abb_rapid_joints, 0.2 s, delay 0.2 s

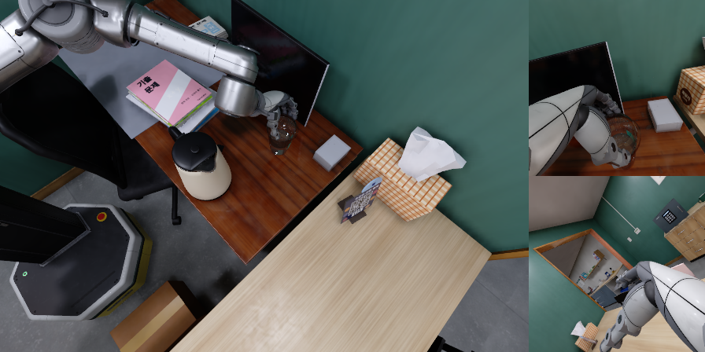R joints 41 30 -14 89 -85 41 -141, 680 -31 375, -8 100 -5, 99 9 11, 104, tips 9 -10 133, 25 112 135, 7 113 135, -11 113 131. L joints 26 103 -57 59 -103 46 -80, 430 917 157, 34 13 -93, 29 -96 -3, 71, tips 11 -7 134, 26 -91 136, 7 -97 135, -10 -97 131. Torso joints 631. Camera 696 566 780, -28 28 -92, 69 72 1
T_ROB_R: MoveAbsJ [40.8,29.8,-14.1,89.3,-85.5,40.5,-140.5], vmax, fine, tool0;
T_ROB_R: g_MoveTo 103.7;
T_ROB_R: Set_thumb [8.8,-9.9,133.1];
T_ROB_R: Set_index [24.9,112.2,134.9];
T_ROB_R: Set_middle [6.5,112.7,135.3];
T_ROB_R: Set_ring [-11.4,113.1,131.4];
T_ROB_L: MoveAbsJ [26.3,102.7,-56.8,59.1,-103.4,46.4,-80.5], vmax, fine, tool0;
T_ROB_L: g_MoveTo 71.4;
T_ROB_L: Set_thumb [11.4,-6.6,133.6];
T_ROB_L: Set_index [25.6,-91.3,135.6];
T_ROB_L: Set_middle [7.3,-97.3,134.8];
T_ROB_L: Set_ring [-10.3,-96.8,131.0];
Set_torso [630.7];

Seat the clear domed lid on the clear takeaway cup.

T_ROB_L: MoveAbsJ [25.8,103.0,-56.9,59.2,-102.8,45.9,-80.7], vmax, fine, tool0;
T_ROB_L: g_MoveTo 56.7;
T_ROB_L: Set_thumb [7.2,-15.7,133.8];
T_ROB_L: Set_index [25.2,-86.9,135.5];
T_ROB_L: Set_middle [7.2,-94.0,134.8];
T_ROB_L: Set_ring [-10.2,-95.7,131.1];
